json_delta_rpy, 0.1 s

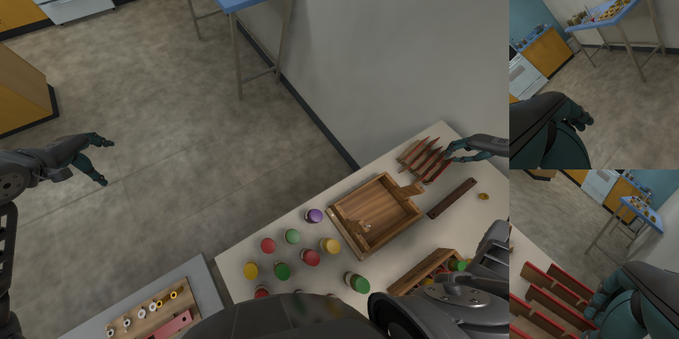R 339 -790 900, 2 0 -100, 88 48 1, 12, tips 15 33 124, 23 60 125, 6 60 126, -10 40 66. L 461 363 1049, 0 0 -100, -100 0 0, 96, tips 15 12 123, 21 -106 124, 4 -106 125, -13 -107 122. Base. Camera 213 -10 1482, 33 -6 -94, -18 -98 0

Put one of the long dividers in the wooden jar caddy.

{"right": {"position": {"x": -0.2, "y": 0.1, "z": -9.1}}}
